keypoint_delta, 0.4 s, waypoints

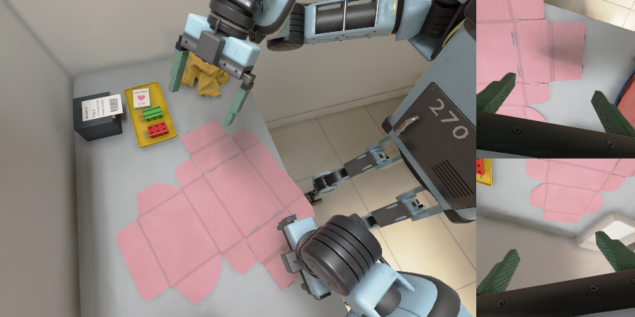R -50 321 260, -36 82 -45, 84 8 -53, 110. L 144 501 10, 1 100 1, 34 0 -94, 110. Base. Camera 646, 5 91 42, 100 -5 0

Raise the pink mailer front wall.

R535522471528528532523514522 L500500500 B500500500
